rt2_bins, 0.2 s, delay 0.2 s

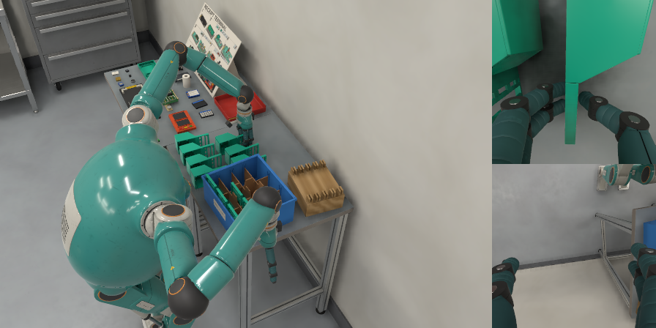R 299 -381 1042, -1 0 -100, 0 100 0, 126, tips 0 -75 146, 12 74 147, -12 74 147. L 496 336 815, -2 -1 -100, -11 99 -1, 10, tips 0 14 145, 12 -13 147, -12 -13 146. Base. Camera -25 -1134 2201, 24 67 -70, 94 -34 0

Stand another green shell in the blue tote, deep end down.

0 128 128 128 128 128 128 0 128 128 128 128 128 128 128 128 128 128 128 128 128 128 128 255 128 128 128 128 130 128 128 127 128 128 128 128
